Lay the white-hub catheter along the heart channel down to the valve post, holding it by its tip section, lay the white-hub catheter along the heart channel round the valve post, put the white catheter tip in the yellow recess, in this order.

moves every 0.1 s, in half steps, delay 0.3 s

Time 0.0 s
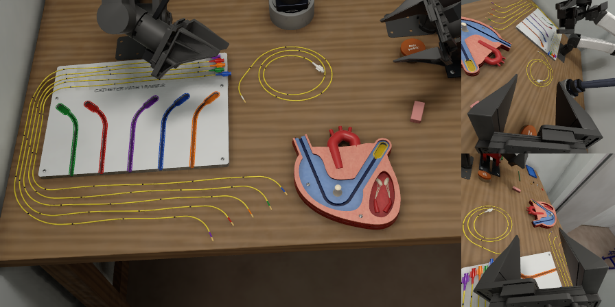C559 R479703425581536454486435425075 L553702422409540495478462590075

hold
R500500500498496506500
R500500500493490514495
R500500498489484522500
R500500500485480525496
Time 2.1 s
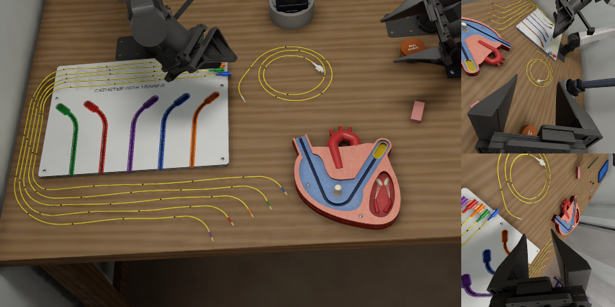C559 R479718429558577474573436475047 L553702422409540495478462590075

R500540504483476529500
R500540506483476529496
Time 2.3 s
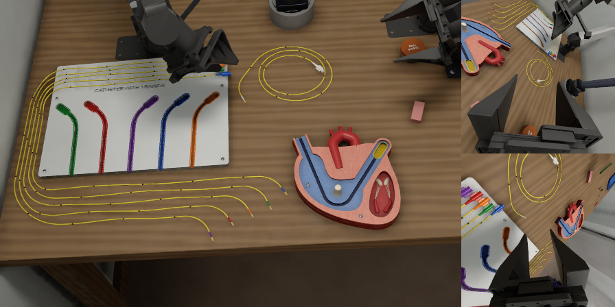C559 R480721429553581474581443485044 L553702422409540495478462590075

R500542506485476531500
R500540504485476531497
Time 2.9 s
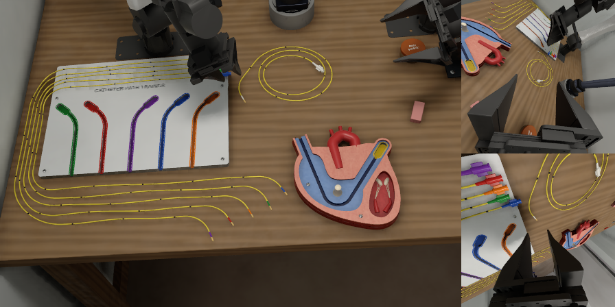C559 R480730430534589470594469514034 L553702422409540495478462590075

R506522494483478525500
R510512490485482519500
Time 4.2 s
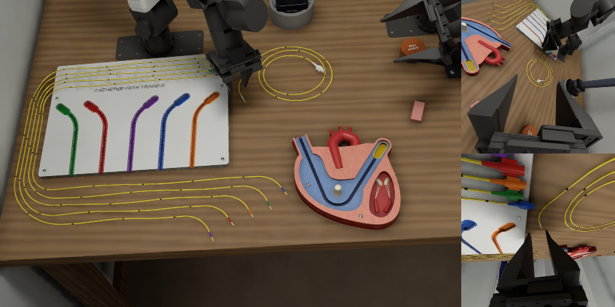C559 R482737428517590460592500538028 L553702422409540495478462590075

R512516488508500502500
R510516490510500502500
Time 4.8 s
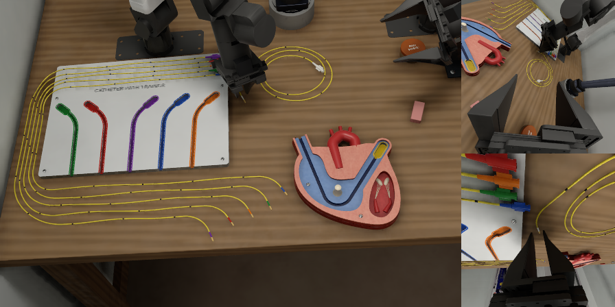C559 R484742427514594468592500538020 L553702422409540495478462590075

R496516504502500502484
hold
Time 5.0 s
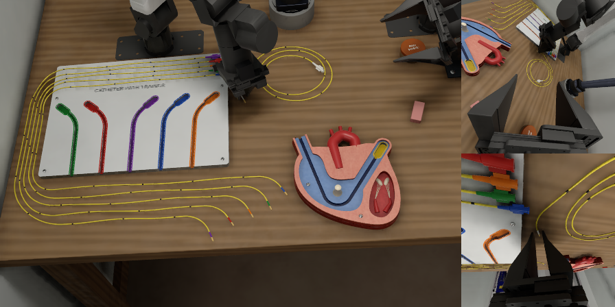C559 R484743427513594469592499538016 L553702422409540495478462590075

R496516504504500502500
hold
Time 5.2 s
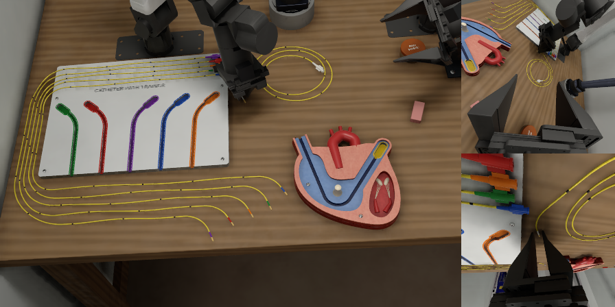C559 R484743427514594469592499538006 L553702422409540495478462590075

hold
R500500500502500502500
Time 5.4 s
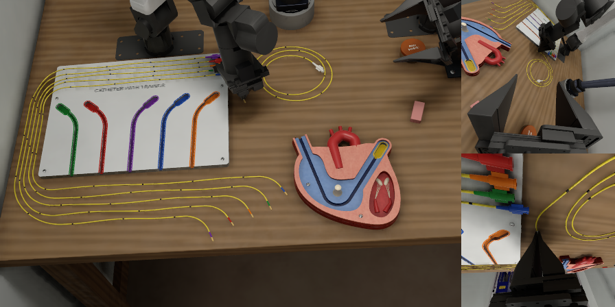C559 R484743427514594469592499538002 L553702422409540495478462590075

R506486494500498500500
R519476483496498500500
R535472469492496498500
R550474454486496495500
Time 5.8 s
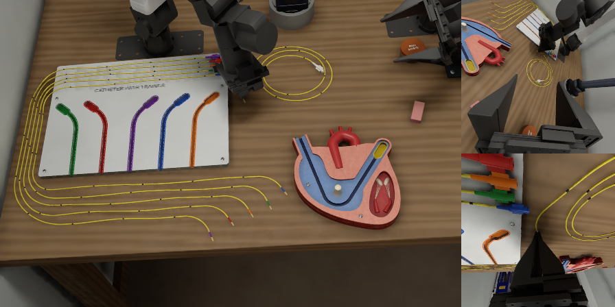C559 R484743427513594469592500539002 L553702422409540495478462590075

R558478446484496493500
R560484444484496493500
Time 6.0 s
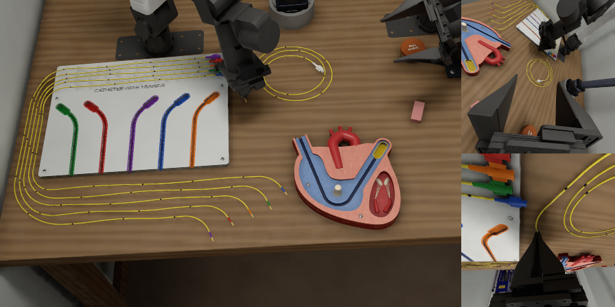C559 R487740424514594468592500539002 L553702422409540495478462590075

R558488444484496493500
R558490444484496493500
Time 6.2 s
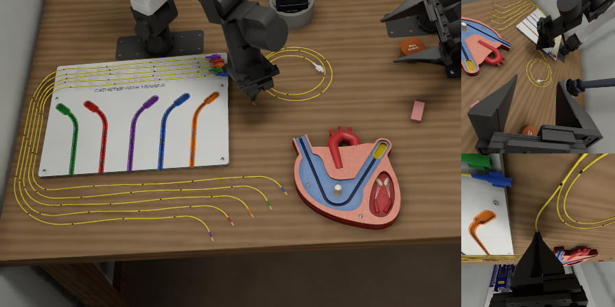C559 R492738419516591463592500540002 L553702422409540495478462590075

R558492442484496493500
R558496440482496493500
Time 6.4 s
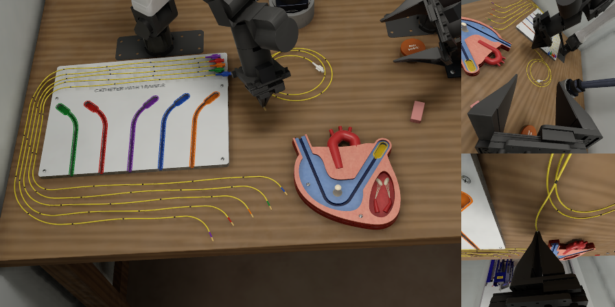C559 R497737414518589459591500541002 L553702422409540495478462590075

R554498440482496493500
R544500444488498496500
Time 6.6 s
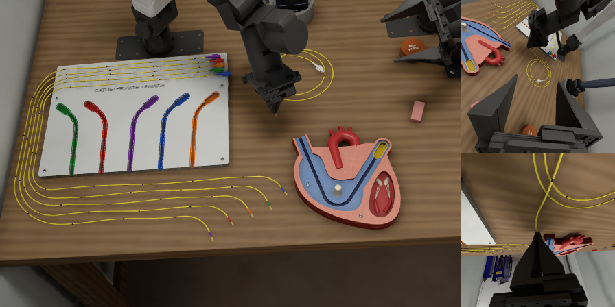C559 R502736409521587455591500542002 L553702422409540495478462590075

R532502449
R522504459498500498500
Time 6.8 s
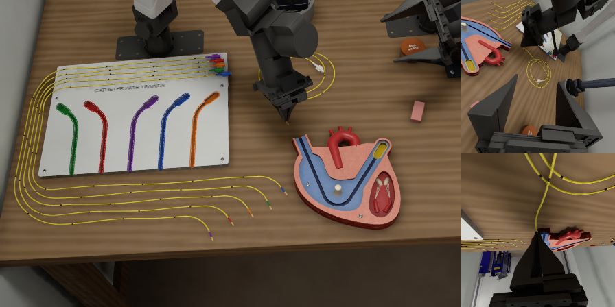C559 R507736403523584450591500543002 L553702422409540495478462590075

R513504466
R509502476
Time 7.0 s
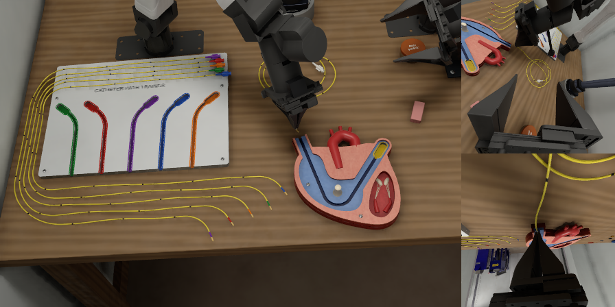C559 R511736399524583449590500543002 L553702422409540495478462590075

R507500482
hold
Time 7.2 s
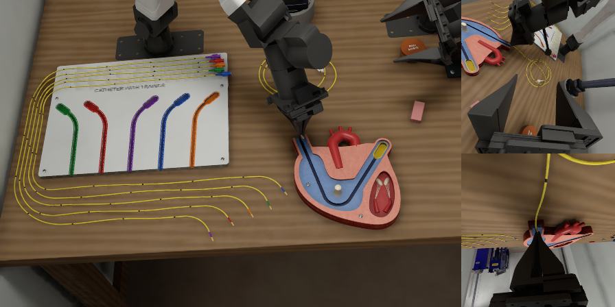C559 R511737396524582449590500543002 L553702422409540495478462590075

R506500490
hold
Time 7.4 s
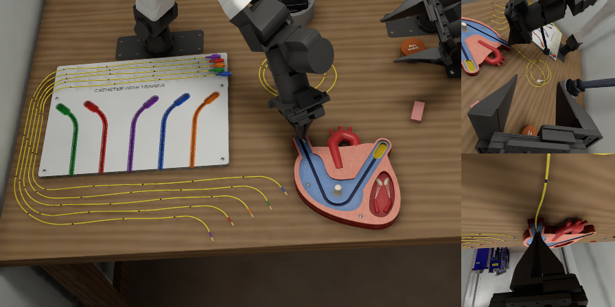C559 R512737395524582449590500543002 L553702422409540495478462590075

R504500492
hold
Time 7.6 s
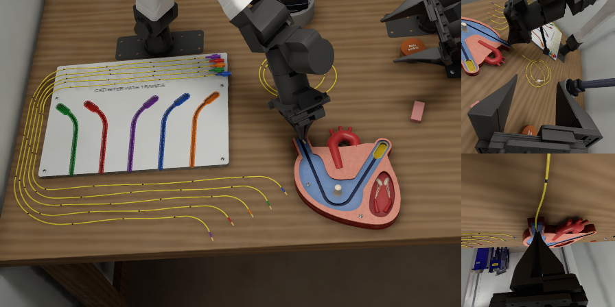C559 R512737395524582449591500542002 L553702422409540495478462590075

hold
R498510496
R496518498502500502500
R498518492502500500500
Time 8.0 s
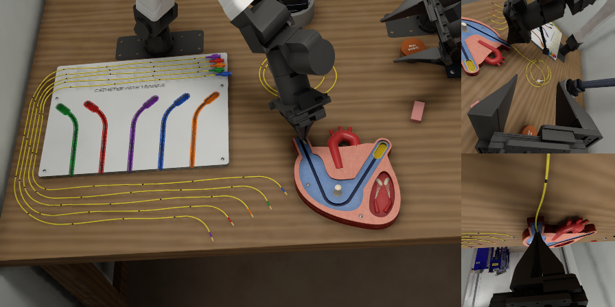C559 R512737394524582449591500542002 L553702422409540495478462590075

R505512486
R505508482500500500500
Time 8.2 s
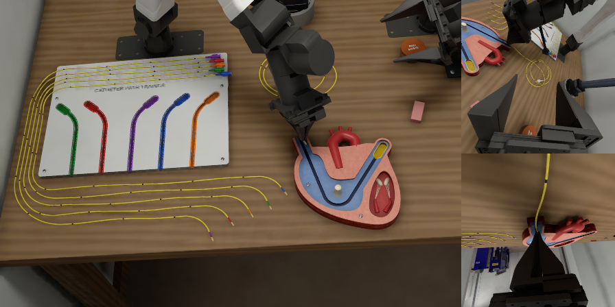C559 R512737394524582448591500542002 L553702422409540495478462590075

R505504480
R505504478
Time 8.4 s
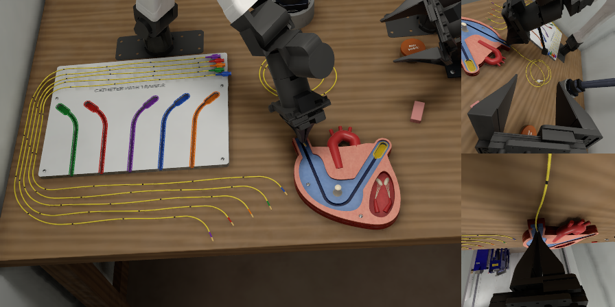C559 R512739393524582449591499542002 L553702422409540495478462590075

R505504476
R507504474502500502500
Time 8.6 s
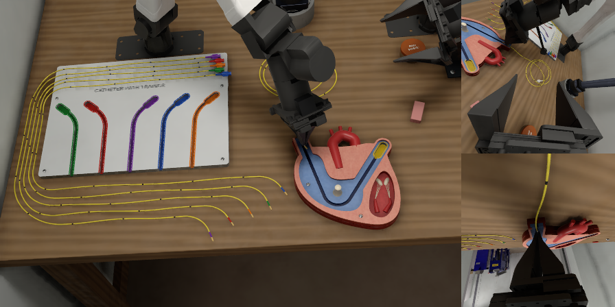C559 R512739392524582449591500542002 L553702422409540495478462590075

R507504470502502502500
R507504464502506500500
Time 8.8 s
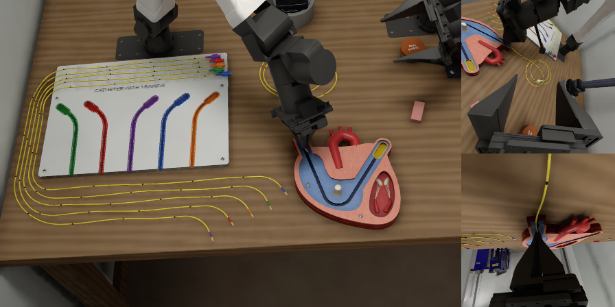C559 R513739390524582448591500542002 L553702422409540495478462590075

R506506458502508500500
R508506452500510500500
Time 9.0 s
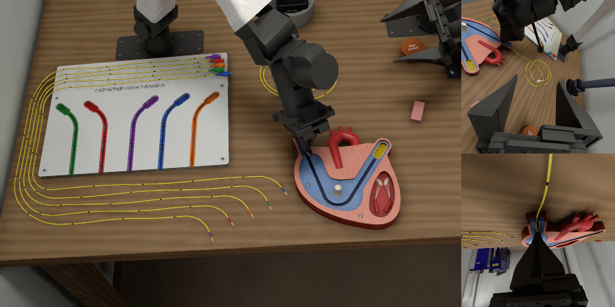C559 R514738387524582448591500541002 L553702422409540495478462590075

R510504448500510500500
R508506446500510502500
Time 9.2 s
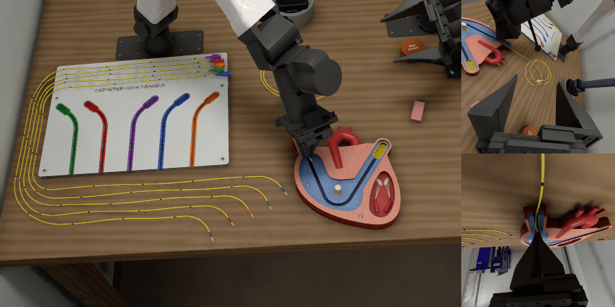C559 R514739383522582448592500539002 L553702422409540495478462590075

R508506446498508502500
R506506450496506502500
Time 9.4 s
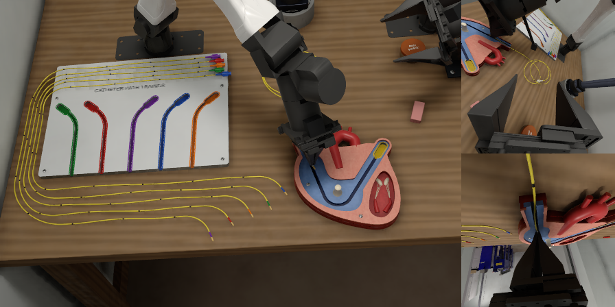C559 R516738379522582447593499537002 L553702422409540495478462590075

R506506454496504502500
R503504462498504502500
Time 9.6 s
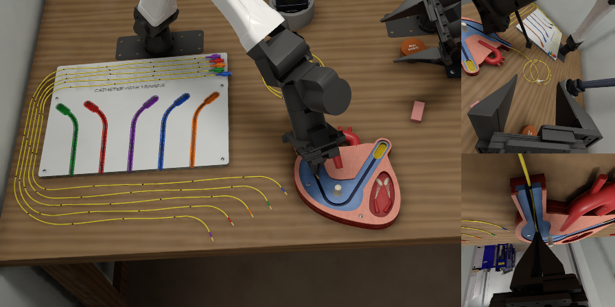C559 R517738373520581446594500534002 L553702422409540495478462590075

R501504472
R501506480498502502500
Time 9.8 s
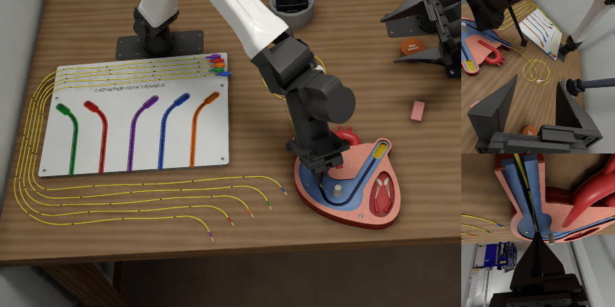C559 R518739369520581444594500533002 L553702422409540495478462590075

R499508486
R498508488
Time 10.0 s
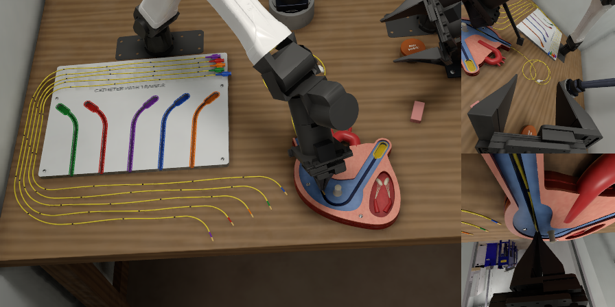C559 R518738367519580444595500533002 L553702422409540495478462590075

hold
hold
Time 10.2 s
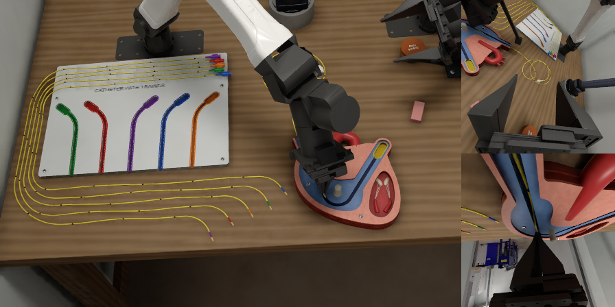C559 R518739366519580443595501532002 L553702422409540495478462590075

hold
R498506490
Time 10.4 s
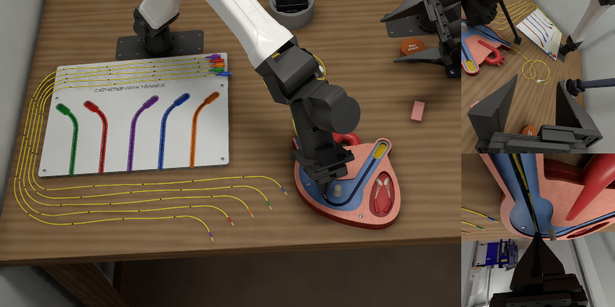C559 R519738366519580443595500532002 L553702422409540495478462590075

R501506484498498504500
R505506478496490506500
R509506476494480508500
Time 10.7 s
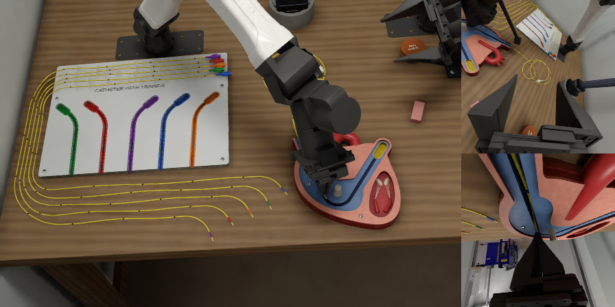C559 R519738365519580443595500532002 L553702422409540495478462590075

R509508480494470508500
R505508486494464508500
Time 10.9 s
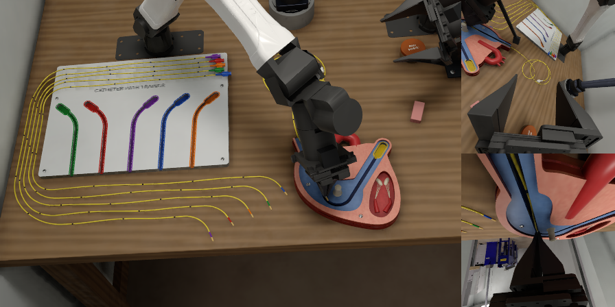C559 R519738364520579442594502535002 L553702422409540495478462590075

R504504488494460508500
R504504492494460506500
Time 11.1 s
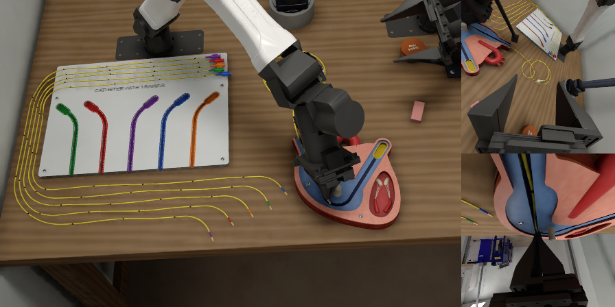C559 R520738362523579443590506544002 L553702422409540495478462590075

R504508494494460506500
R504510496496460506500
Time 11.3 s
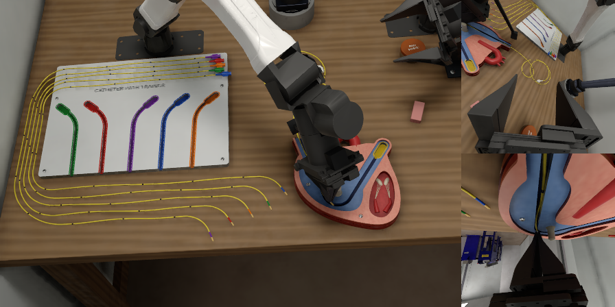C559 R521738361529577444583509555002 L553702422409540495478462590075

R504510496496460506500
R504512494496460504500
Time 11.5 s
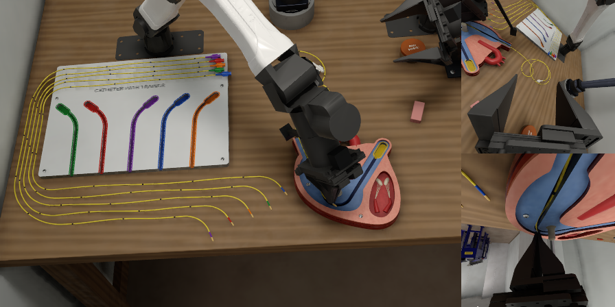C559 R522738360535577447574512566002 L553702422409540495478462590075

R506510492494460504500
R508510490494460504500
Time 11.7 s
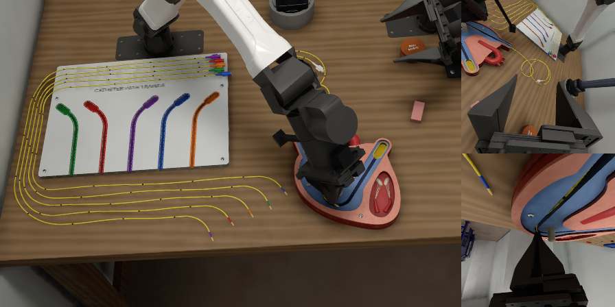C559 R523738360541577451564514575002 L553702422409540495478462590075

R510510492494460502500
R508508494494460502500
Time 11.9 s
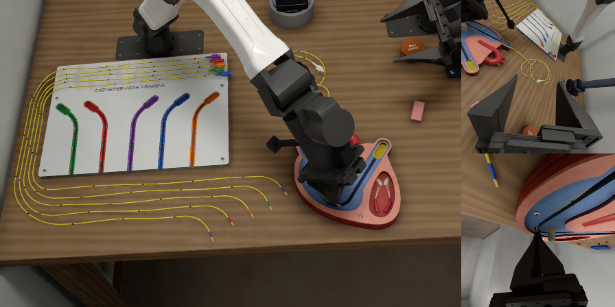C559 R524738360547576455553516583002 L553702422409540495478462590075

R508506496496460502500
R508506496496460502500
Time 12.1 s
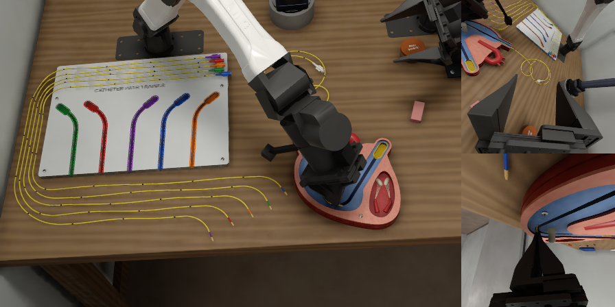C559 R525738360552576460541519589002 L553702422409540495478462590075

R508506496496462502500
R506506498494460502500
